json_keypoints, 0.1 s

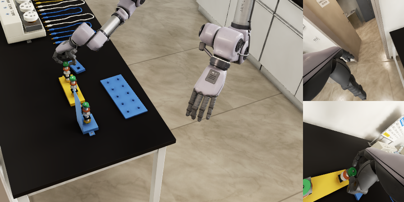R 350 -453 127, -1 1 -100, 23 -97 -1, 18, tips 15 23 108, 23 68 110, 5 44 64, -12 41 58, -27 39 53. L 494 297 420, 0 0 -100, -100 0 0, 96, tips 15 12 123, 26 -105 124, 5 -106 125, -16 -106 122, -40 -102 103. Base. Camera 1338 602 1285, -62 -36 -70, -55 84 5
{"right": {"points": [351.7, -454.3, 247.1, 345.6, -434.5, 127.3, 354.5, -471.9, 126.9], "thumb": [14.6, 22.5, 108.2], "index": [22.8, 68.0, 109.8], "middle": [5.0, 44.0, 64.5], "ring": [-11.6, 41.3, 57.8], "little": [-27.4, 38.9, 52.8]}, "left": {"points": [494.0, 296.6, 540.0, 435.9, 296.5, 420.1, 551.9, 296.5, 420.0], "thumb": [15.0, 12.0, 123.1], "index": [25.9, -105.4, 124.4], "middle": [5.0, -106.2, 125.3], "ring": [-16.1, -106.3, 121.7], "little": [-39.7, -102.0, 103.2]}, "base": [0.0, 0.0, 0.000]}

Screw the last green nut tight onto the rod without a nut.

{"right": {"points": [353.0, -454.8, 248.1, 339.6, -440.7, 128.2, 364.5, -468.4, 128.0], "thumb": [15.5, 23.5, 108.2], "index": [22.4, 67.8, 109.8], "middle": [5.0, 44.0, 70.5], "ring": [-11.6, 40.3, 63.8], "little": [-27.4, 37.9, 57.8]}, "left": {"points": [494.3, 296.2, 540.1, 436.3, 296.2, 420.1, 552.3, 296.1, 420.1]}, "base": [0.1, 0.0, 0.000]}
